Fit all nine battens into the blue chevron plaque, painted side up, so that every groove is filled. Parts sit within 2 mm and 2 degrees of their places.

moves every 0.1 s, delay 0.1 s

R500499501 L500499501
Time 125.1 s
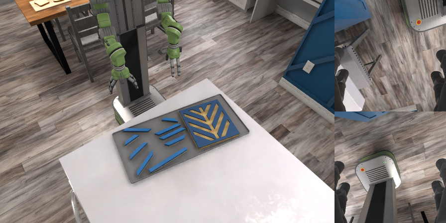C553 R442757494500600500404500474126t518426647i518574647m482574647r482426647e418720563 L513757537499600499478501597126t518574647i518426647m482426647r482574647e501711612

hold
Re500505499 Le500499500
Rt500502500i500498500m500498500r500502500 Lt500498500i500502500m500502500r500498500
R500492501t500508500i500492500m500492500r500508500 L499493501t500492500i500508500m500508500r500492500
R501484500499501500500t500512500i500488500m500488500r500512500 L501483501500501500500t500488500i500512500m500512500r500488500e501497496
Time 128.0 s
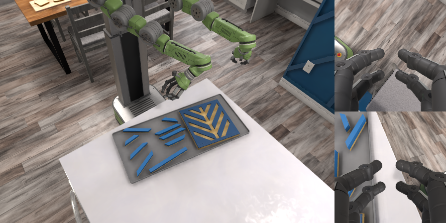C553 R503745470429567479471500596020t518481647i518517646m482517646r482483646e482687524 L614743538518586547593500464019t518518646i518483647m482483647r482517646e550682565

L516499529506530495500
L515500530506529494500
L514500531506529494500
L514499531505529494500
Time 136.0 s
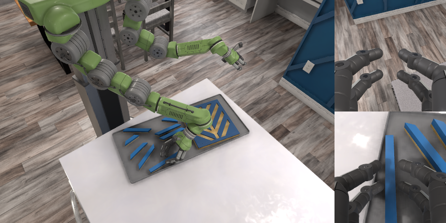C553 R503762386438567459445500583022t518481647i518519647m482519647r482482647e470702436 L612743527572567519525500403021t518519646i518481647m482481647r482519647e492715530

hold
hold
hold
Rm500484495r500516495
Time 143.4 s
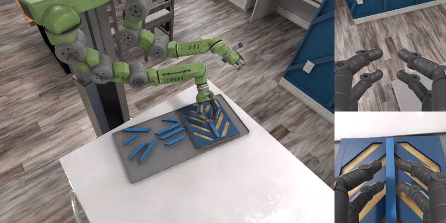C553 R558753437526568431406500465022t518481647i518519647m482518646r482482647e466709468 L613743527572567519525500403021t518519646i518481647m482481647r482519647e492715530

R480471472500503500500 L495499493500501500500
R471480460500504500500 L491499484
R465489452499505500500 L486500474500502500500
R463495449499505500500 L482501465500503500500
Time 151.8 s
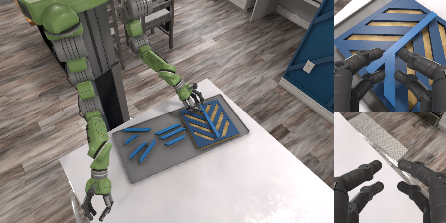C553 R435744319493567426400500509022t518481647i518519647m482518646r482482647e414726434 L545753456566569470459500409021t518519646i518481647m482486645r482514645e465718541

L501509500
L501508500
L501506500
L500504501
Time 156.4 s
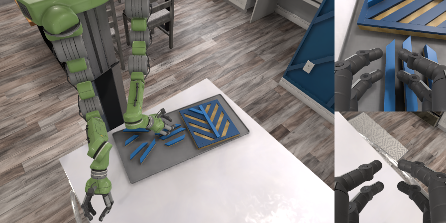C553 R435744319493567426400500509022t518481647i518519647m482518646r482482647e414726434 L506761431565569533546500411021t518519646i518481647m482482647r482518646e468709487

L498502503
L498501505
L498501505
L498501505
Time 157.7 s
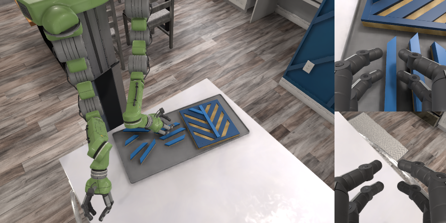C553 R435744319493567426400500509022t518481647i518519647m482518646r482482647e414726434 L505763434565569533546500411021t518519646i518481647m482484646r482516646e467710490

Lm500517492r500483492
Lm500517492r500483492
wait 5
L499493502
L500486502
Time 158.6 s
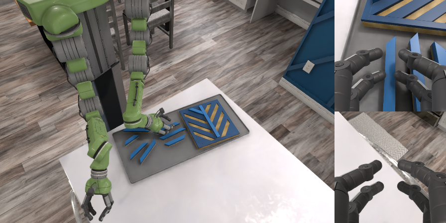C553 R435744319493567426400500509022t518481647i518519647m482518646r482482647e414726434 L505763434565569533546500411021t518519646i518481647m482486645r482514645e467710490

L503478501500501501500
L508474502500504500500
L521475501500512500500
L535481502500521500500
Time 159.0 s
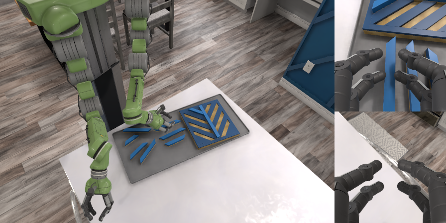C553 R435744319493567426400500509022t518481647i518519647m482518646r482482647e414726434 L507754433566569530541500409021t518519646i518481647m482486645r482514645e468707493

L546489502500527500500
L549495501500529499500
L548499501500528499500
L545500501499527499500
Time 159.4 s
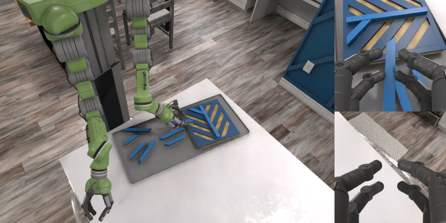C553 R435744319493567426400500509022t518481647i518519647m482518646r482482647e414726434 L524750432571570508510501401021t518519646i518481647m482486645r482514645e472713504

L539500500499524499500
L534500500499522499500
L529501501499518499500
L524502501499515499500
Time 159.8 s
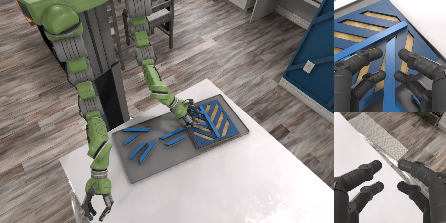C553 R435744319493567426400500509022t518481647i518519647m482518646r482482647e414726434 L540750431570569483476500403021t518519646i518481647m482486645r482514645e474717515

L518504501500511500500
L512506502500507500500
L506504502
L501501501
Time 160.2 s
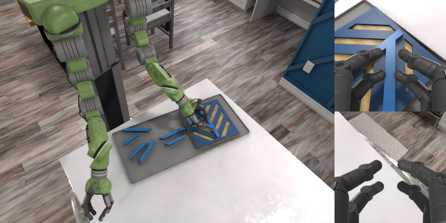C553 R435744319493567426400500509022t518481647i518519647m482518646r482482647e414726434 L549752430566569471460500408021t518519646i518481647m482486645r482514645e476719519

hold
hold
L500503501
L501507501500501500500
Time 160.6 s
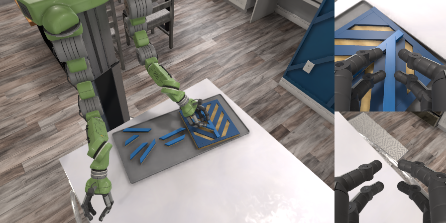C553 R435744319493567426400500509022t518481647i518519647m482518646r482482647e414726434 L549752430566569471460500409021t518519646i518481647m482486645r482514645e476719519

L501510501
L501510501
L501507501
L501503501
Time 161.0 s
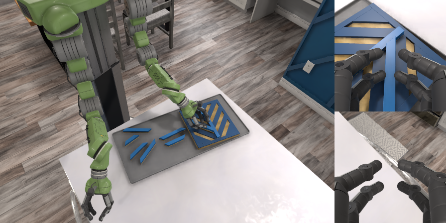C553 R435744319493567426400500509022t518481647i518519647m482518646r482482647e414726434 L549756430566569470459500409021t518519646i518481647m482486645r482514645e476720519

L500503501
L500503501
L500504501
L500504501
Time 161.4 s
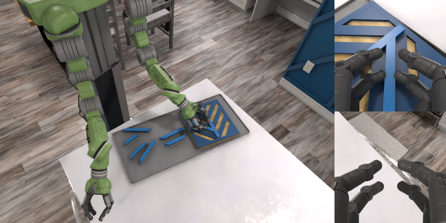C553 R435744319493567426400500509022t518481647i518519647m482518646r482482647e414726434 L550758430566569470459500409021t518519646i518481647m482486645r482514645e476720519

hold
hold
hold
Lm500492500r500508500
Lm500491499r500509499
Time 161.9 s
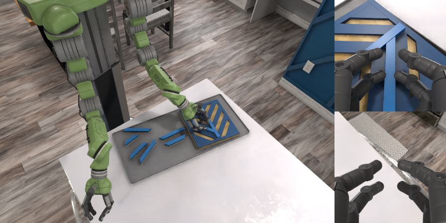C553 R435744319493567426400500509022t518481647i518519647m482518646r482482647e414726434 L550759430566569470459500409021t518519646i518481647m482486645r482514645e476721519

Lr500509498
Lm500494500r500506500
Lm500501502r500499502
Lm500503502r500496503
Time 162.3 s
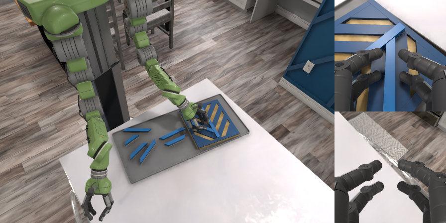C553 R435744319493567426400500509022t518481647i518519647m482518646r482482647e414726434 L550759430566569470459500409021t518519646i518481647m482478644r482522643e476721519

Lm500504502
hold
Lm500502500
Lr500499500
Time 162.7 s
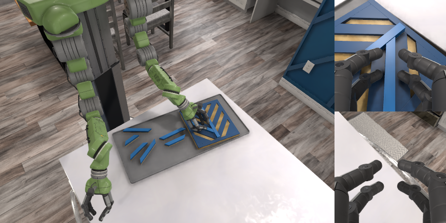C553 R435744319493567426400500509022t518481647i518519647m482518646r482482647e414726434 L550759430566569470459500409021t518519646i518481647m482482646r482518646e476721519

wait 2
L499499501499500499500
L499498501498501497500
L499499502498501496500
L499499502498500496500
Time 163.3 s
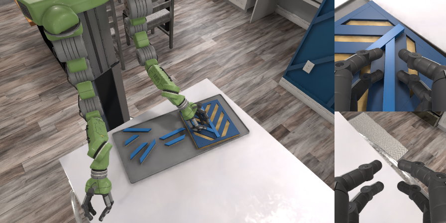C553 R435744319493567426400500509022t518481647i518519647m482518646r482482647e414726434 L549759430568567469458500409021t518519646i518481647m482482646r482518646e475721519

L499499502
L499499501500500499500
hold
hold
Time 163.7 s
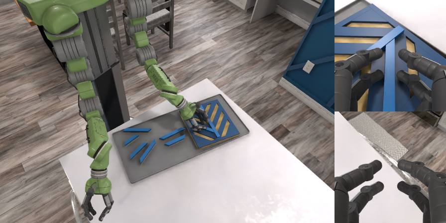C553 R435744319493567426400500509022t518481647i518519647m482518646r482482647e414726434 L549758430569565468458500409021t518519646i518481647m482482646r482518646e475722521

Lm500509500r500491500
Lm500518493r500482493
Lm500518493r500482493
Lm500518492r500482492
hold
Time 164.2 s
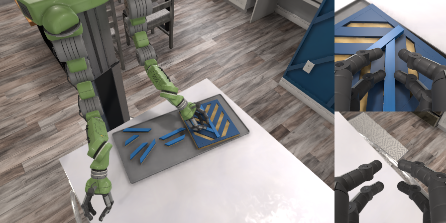C553 R435744319493567426400500509022t518481647i518519647m482518646r482482647e414726434 L549758430569565468458500409021t518519646i518481647m482486646r482514646e475722521

hold
hold
Lr500483492
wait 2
L500497502499500499500
L499495502499500498500
L499495501499500497500
L499495501499500497500
L499496501499500498500
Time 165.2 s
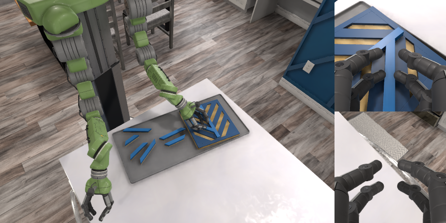C553 R435744319493567426400500509022t518481647i518519647m482518646r482482647e414726434 L549757430571562468458500409021t518519646i518481647m482486646r482514646e474722522

hold
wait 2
L500500502
L500501503
L500502503500499500500
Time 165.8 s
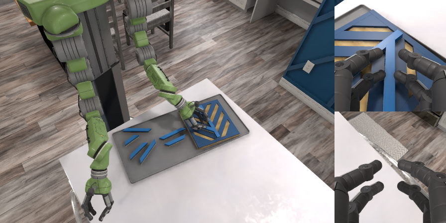C553 R435744319493567426400500509022t518481647i518519647m482518646r482482647e414726434 L549756430572561467458500409021t518519646i518481647m482486646r482514646e474722522

L500502502
L500502501
L500503501
L500503501
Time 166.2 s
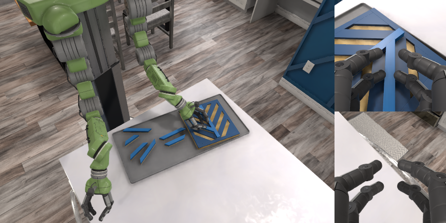C553 R435744319493567426400500509022t518481647i518519647m482518646r482482647e414726434 L549758430572561468459500409021t518519646i518481647m482486646r482514646e474722522

L500503502
L500502502
hold
hold
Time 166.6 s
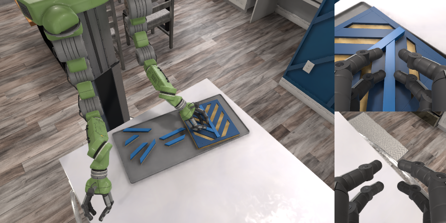C553 R435744319493567426400500509022t518481647i518519647m482518646r482482647e414726434 L549759430572561468459500409021t518519646i518481647m482486646r482514646e474723522

Lm500495500r500508500
Lm500492500r500510499
Lm500490500
Lm500493500r500506500
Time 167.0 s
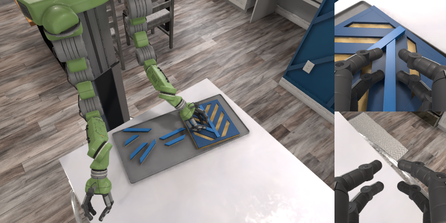C553 R435744319493567426400500509022t518481647i518519647m482518646r482482647e414726434 L549759430572561468459500409021t518519646i518481647m482480646r482521645e474723522

L499499501m500500501r500499501
Lm500504501r500496502
hold
Lr500497501
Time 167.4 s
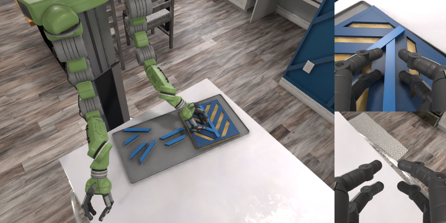C553 R435744319493567426400500509022t518481647i518519647m482518646r482482647e414726434 L549759430572561468459500409021t518519646i518481647m482480647r482520646e474723522

Lr500498500
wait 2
L499491501
L497482500500498500500
L487480498500491501500
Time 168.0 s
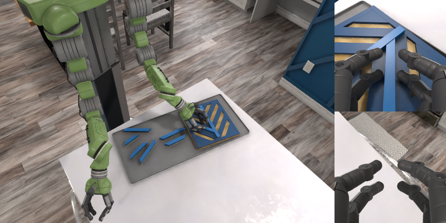C553 R435744319493567426400500509022t518481647i518519647m482518646r482482647e414726434 L549757430572561468459500409021t518519646i518481647m482482647r482518647e474722522

L476484495501482503500
L466489492501475505500
L460494490501471506500
L457498490500469507500
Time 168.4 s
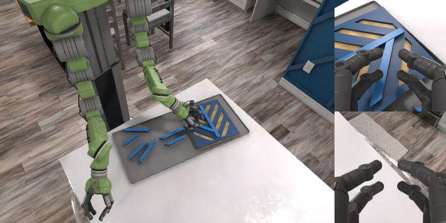C553 R435744319493567426400500509022t518481647i518519647m482518646r482482647e414726434 L539751429575565488485500401021t518519646i518481647m482482647r482518647e474717508

L457499491500469507500
L461500493499471506500
L465503494499474505500
L471507496499478505500
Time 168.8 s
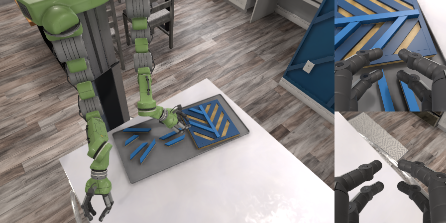C553 R435744319493567426400500509022t518481647i518519647m482518646r482482647e414726434 L524752426570570515522500402021t518519646i518481647m482482647r482518647e473710494

L476510497499483504500
L484512499499489503500
L491512500499494502500
L497508501
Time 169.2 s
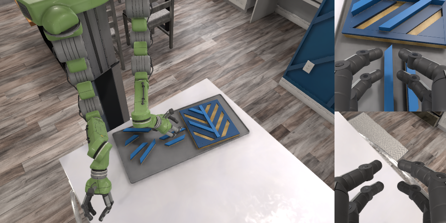C553 R435744319493567426400500509022t518481647i518519647m482518646r482482647e414726434 L513756425560574531545500411021t518519646i518481647m482482647r482518647e471705483

hold
hold
hold
L500504503
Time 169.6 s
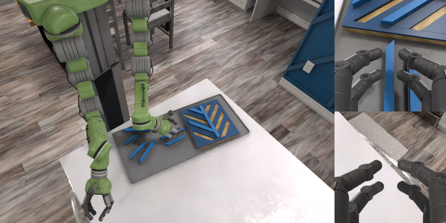C553 R435744319493567426400500509022t518481647i518519647m482518646r482482647e414726434 L512758425559574532547500412021t518519646i518481647m482482647r482518647e471706482

L499509503500499500500
L499511503
L500509502
L500507502
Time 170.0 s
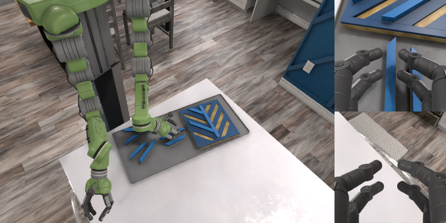C553 R435744319493567426400500509022t518481647i518519647m482518646r482482647e414726434 L512761425559574532548500412021t518519646i518481647m482482647r482518647e471707482

L500505502
hold
hold
hold
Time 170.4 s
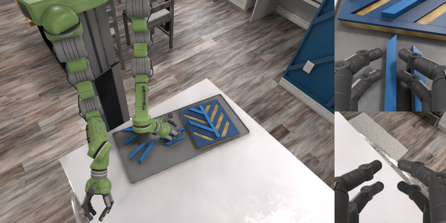C553 R435744319493567426400500509022t518481647i518519647m482518646r482482647e414726434 L512763425559574532548500412021t518519646i518481647m482482647r482518647e471708482

Lm500517494r500484495
Lm500518493r500482493
Lm500518492r500483492
Lm500517492r500483492
hold
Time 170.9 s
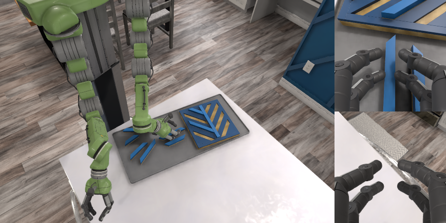C553 R435744319493567426400500509022t518481647i518519647m482518646r482482647e414726434 L512763425559574532548500412021t518519646i518481647m482486646r482514645e471708482

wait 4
L500494501
L500487501
L502477503500502500500
L506472506500506500500
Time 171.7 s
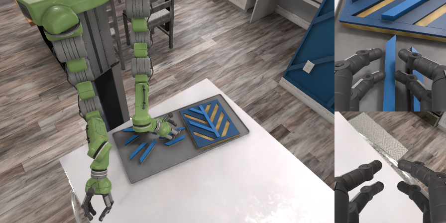C553 R435744319493567426400500509022t518481647i518519647m482518646r482482647e414726434 L512760425559574532548500412021t518519646i518481647m482486645r482514645e471706483

L516475513500514500500
L525482520500521500500
L532490525500527500500
L535495527500529499500
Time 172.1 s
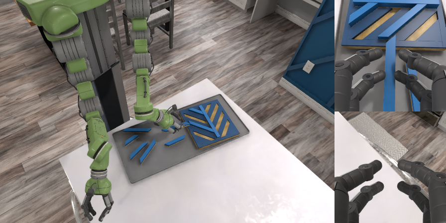C553 R435744319493567426400500509022t518481647i518519647m482518646r482482647e414726434 L518752429563575521531500405021t518519646i518481647m482486645r482514645e472708493

L534499526500528499500
L531499523500526499500
L527500520500524499500
L524500518500521499500
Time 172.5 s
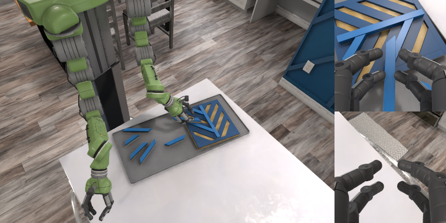C553 R435744319493567426400500509022t518481647i518519647m482518646r482482647e414726434 L534750439566575491487500401021t518519646i518481647m482486645r482514645e473717519

L520502516500518499500
L516503513500514499500
L512504510500510500500
L508504507499507500500
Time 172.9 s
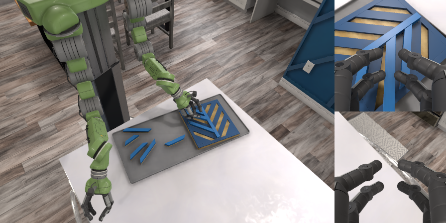C553 R435744319493567426400500509022t518481647i518519647m482518646r482482647e414726434 L541751443563574477465500406021t518519646i518481647m482486645r482514645e472719527

hold
L501501502500501499500
hold
hold
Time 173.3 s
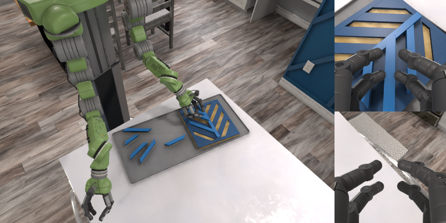C553 R435744319493567426400500509022t518481647i518519647m482518646r482482647e414726434 L544752444561574473459500409021t518519646i518481647m482486645r482514645e471719530

L500503501
L500508502
L501510501
L501510501500501501500
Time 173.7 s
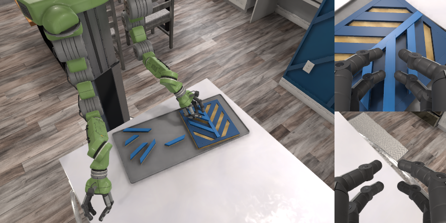C553 R435744319493567426400500509022t518481647i518519647m482518646r482482647e414726434 L544755445562574473459500409021t518519646i518481647m482486645r482514645e471720530

L501507501
L501504501500500500500
L501503501
L500503501
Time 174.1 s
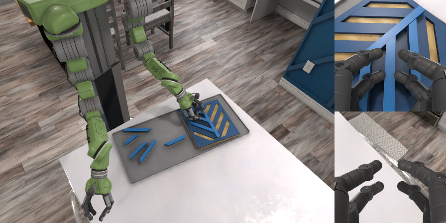C553 R435744319493567426400500509022t518481647i518519647m482518646r482482647e414726434 L545758444561574473459500409021t518519646i518481647m482486645r482514645e471721529

L499503501
L499502501
hold
hold
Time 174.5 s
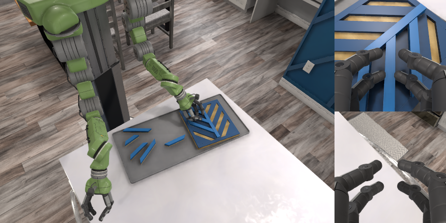C553 R435744319493567426400500509022t518481647i518519647m482518646r482482647e414726434 L544759444561574473459500409021t518519646i518481647m482486645r482514645e471721530

hold
Lm500492500r500508500
Lm500490499r500509499
hold
Lm500494500r500506500
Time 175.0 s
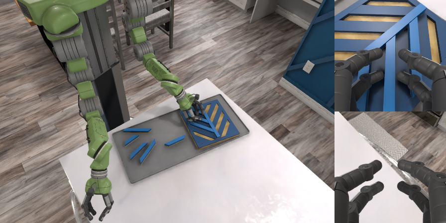C553 R435744319493567426400500509022t518481647i518519647m482518646r482482647e414726434 L544759444561574473459500409021t518519646i518481647m482479645r482521644e471721530

Lm500501501r500499501
Lm500505502r500497501
Lm500508502r500495502
Lm500505501
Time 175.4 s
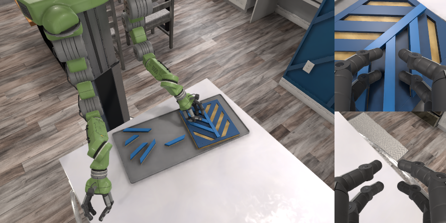C553 R435744319493567426400500509022t518481647i518519647m482518646r482482647e414726434 L544759444561574473459500409021t518519646i518481647m482481646r482520645e471721530

Lm500502500r500498501
Lm500499500
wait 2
L500492501m500499500
L500485501
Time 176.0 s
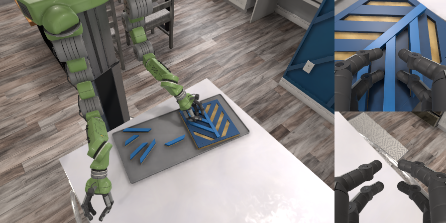C553 R435744319493567426400500509022t518481647i518519647m482518646r482482647e414726434 L544759444561574473459500409021t518519646i518481647m482483647r482518646e471721530

L500479501
L499478502
L500480502
L500485501
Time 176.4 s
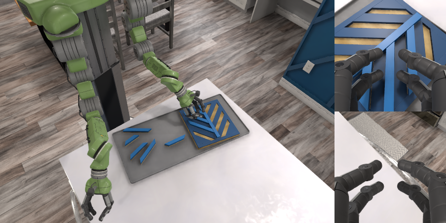C553 R435744319493567426400500509022t518481647i518519647m482518646r482482647e414726434 L544752444561574473459500409021t518519646i518481647m482482647r482518646e471719529

L500491501
hold
hold
L500499501
L500498500
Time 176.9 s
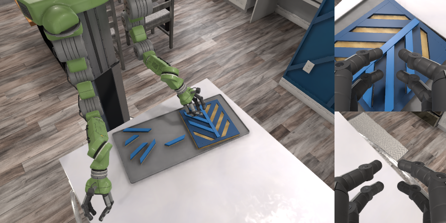C553 R435744319493567426400500509022t518481647i518519647m482518646r482482647e414726434 L545748444561574473459500409021t518519646i518481647m482482647r482518646e472718528

L503495499498500497500
L508490496497500494500
L513483492494499490500
L517475487491499486500
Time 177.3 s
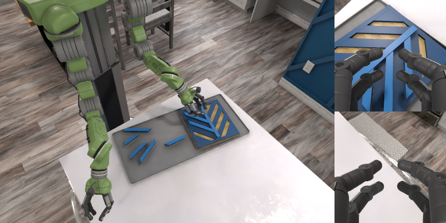C553 R435744319493567426400500509022t518481647i518519647m482518646r482482647e414726434 L547745443565570471459500409021t518519646i518481647m482482647r482518646e472719528

L519466482488501482500
L518456477485503478500
L513449473483505476500
L507445470482507476500
